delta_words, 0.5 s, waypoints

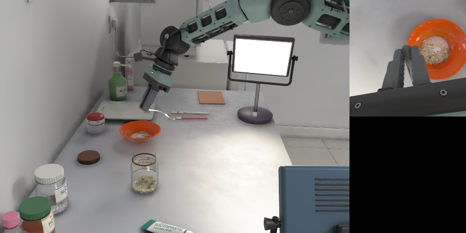R -84 444 1089, -41 89 -19, -41 0 91, 12. Camera 586, 1 40 92, 100 -2 0

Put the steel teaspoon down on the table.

R right 17 down 15 near 5 tipaway 4 tipright 7 close 12
